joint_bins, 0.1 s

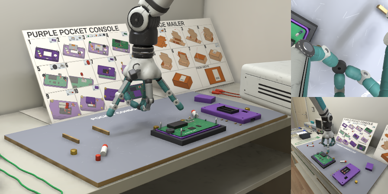R joints -33 36 107 1 37 38, 495 286 68, 1 1 -100, 100 -9 0, 19, tips 0 -17 132, 102 -33 138, 10 14 132, -10 14 132, -106 -34 136. Torso joints 709. Base. Camera -617 859 424, 86 -45 -25, -46 -89 2

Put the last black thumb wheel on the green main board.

135 120 143 128 121 139 24 128 128 128 127 128 129 128 128 128 128 128 128 128 128 128 128 128 128 128
